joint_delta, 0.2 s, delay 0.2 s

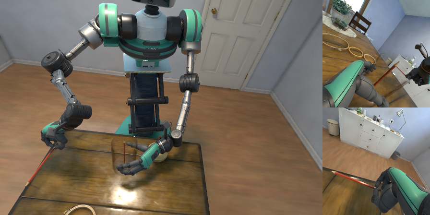R joints 55 50 -52 88 30 -115 141, 516 -424 83, 20 -12 -97, -46 -89 2, 0, tips 17 36 106, 19 53 108, 6 44 67, -10 41 59, -21 40 54. L joints 48 -2 -36 46 102 -44 -11, 580 -160 79, -32 -90 -28, -94 35 -3, 96, tips 16 11 123, 21 -100 125, 4 -100 125, -13 -98 121, -27 -96 107. Torso joints 237. Camera 967 -151 688, -72 21 -67, 19 98 11

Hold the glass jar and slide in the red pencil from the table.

R677557309567572505413500t501504498i501496498m500500499r499500499l500500500 L486509498497593495411485t499489503i500507502m500502500r500503500l500501500
